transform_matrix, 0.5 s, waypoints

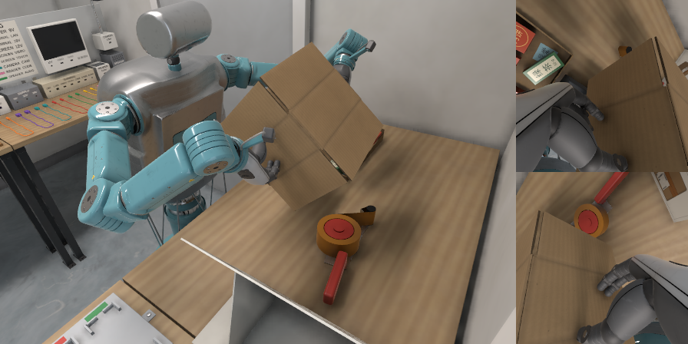R 550 -137 283, -21 98 -3, 14 0 -99, 60, tips 15 10 124, 21 83 125, 4 85 125. L 538 159 283, -12 -99 -4, -19 -2 98, 41, tips 15 -9 125, 15 -85 125, 6 -44 74. Base. Camera 892 -633 645, -50 65 -57, 82 58 -6
right matrix: 0.967 0.136 -0.214 0.550 0.217 -0.003 0.976 -0.137 0.132 -0.991 -0.032 0.283; gripper: 0.060; thumb: 0.015 0.010 0.124; index: 0.021 0.083 0.125; middle: 0.004 0.085 0.125
left matrix: 0.975 -0.192 -0.116 0.538 -0.121 -0.017 -0.992 0.159 0.189 0.981 -0.040 0.283; gripper: 0.041; thumb: 0.015 -0.009 0.125; index: 0.015 -0.085 0.125; middle: 0.006 -0.044 0.074
base: 0.000 0.000 0.000

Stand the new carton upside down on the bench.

right matrix: 0.964 0.145 -0.221 0.547 0.226 -0.017 0.974 -0.126 0.138 -0.989 -0.050 0.283; gripper: 0.070; thumb: 0.019 0.003 0.124; index: 0.022 0.091 0.126
left matrix: 0.971 -0.202 -0.128 0.535 -0.135 -0.017 -0.991 0.147 0.198 0.979 -0.044 0.283; gripper: 0.043; thumb: 0.018 -0.007 0.125; index: 0.016 -0.086 0.125
base: -0.011 -0.017 0.007
